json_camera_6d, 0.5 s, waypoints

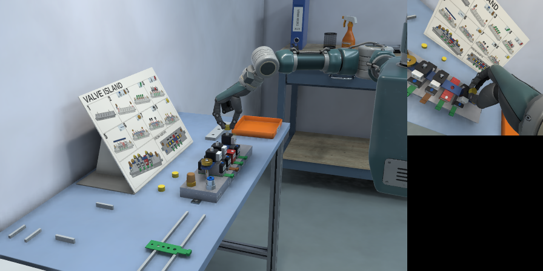R 72 -34 1329, 0 94 34, -93 -12 34, 11, tips 15 33 124, 24 56 125, 6 60 125, -10 43 56, -22 42 51. Base. Camera 556, -1 -94 -34
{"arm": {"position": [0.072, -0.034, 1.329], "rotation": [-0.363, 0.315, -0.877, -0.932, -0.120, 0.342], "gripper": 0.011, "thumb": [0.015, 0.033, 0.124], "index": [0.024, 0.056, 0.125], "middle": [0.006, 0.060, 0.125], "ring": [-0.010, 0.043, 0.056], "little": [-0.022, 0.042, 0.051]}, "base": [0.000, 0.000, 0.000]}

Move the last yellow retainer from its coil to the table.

{"arm": {"position": [0.004, -0.016, 1.335], "rotation": [-0.362, 0.315, -0.877, -0.932, -0.120, 0.342], "gripper": 0.000, "thumb": [0.015, 0.042, 0.121], "index": [0.022, 0.051, 0.123], "middle": [0.006, 0.055, 0.122], "ring": [-0.010, 0.043, 0.056], "little": [-0.021, 0.041, 0.051]}, "base": [0.000, 0.000, 0.000]}
